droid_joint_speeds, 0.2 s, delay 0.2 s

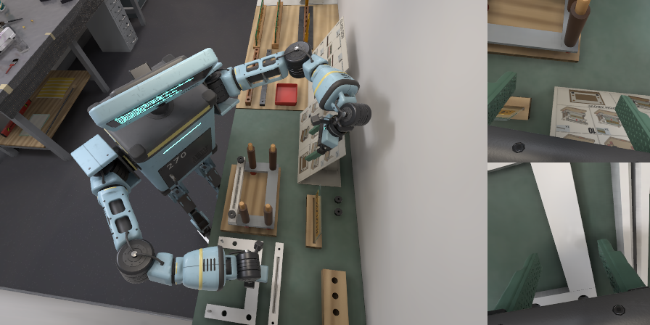R joints 106 21 -108 71 -83 75 -77, 568 -145 83, 0 0 -100, 81 58 0, 63. L joints 130 48 -113 78 -47 106 -120, 450 315 295, -43 -25 -86, -50 87 -1, 110. Torso joints 488. Base. Camera 703 -197 1084, -42 32 -85, 72 69 -9

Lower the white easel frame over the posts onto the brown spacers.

[-0.16, -0.05, -0.04, -0.10, -0.08, -0.15, -0.02, 0.43, 0.00, 0.00, 0.00, 0.00, 0.00, 0.00, 0.00, 0.00, 0.000, 0.000, 0.000, 0.00]
